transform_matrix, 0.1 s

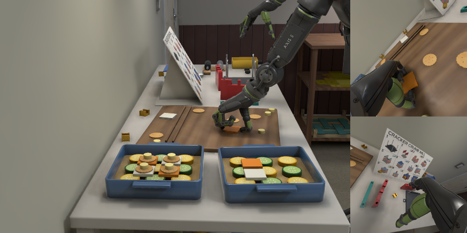R 420 70 1117, 0 0 -100, 100 0 0, 96, tips 15 -12 123, 21 106 124, 4 106 125, -13 107 122, -28 104 102. L 349 510 891, 3 -1 -100, -100 -7 -3, 30, tips 15 -16 107, 16 -78 107, 6 -43 74, -10 -40 66, -22 -39 60. Base. Camera -110 1729 1367, 45 -84 -31, -88 -47 -2
right matrix: 0.000 1.000 0.000 0.420 1.000 0.000 -0.001 0.070 -0.001 0.000 -1.000 1.117; gripper: 0.096; thumb: 0.015 -0.012 0.123; index: 0.021 0.106 0.124; middle: 0.004 0.106 0.125; ring: -0.013 0.107 0.122; little: -0.028 0.104 0.102
left matrix: 0.066 -0.997 0.034 0.349 -0.998 -0.066 -0.007 0.510 0.009 -0.033 -0.999 0.891; gripper: 0.030; thumb: 0.015 -0.016 0.107; index: 0.016 -0.078 0.107; middle: 0.006 -0.043 0.074; ring: -0.010 -0.040 0.066; little: -0.022 -0.039 0.060
base: 0.000 0.000 0.000

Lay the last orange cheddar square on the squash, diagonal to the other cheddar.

right matrix: 0.000 1.000 -0.001 0.420 1.000 0.000 -0.001 0.070 -0.001 -0.001 -1.000 1.117
left matrix: 0.066 -0.997 0.033 0.348 -0.998 -0.067 -0.009 0.510 0.011 -0.033 -0.999 0.888; gripper: 0.023; thumb: 0.016 -0.018 0.107; index: 0.016 -0.075 0.107; ring: -0.010 -0.040 0.065; little: -0.021 -0.039 0.060
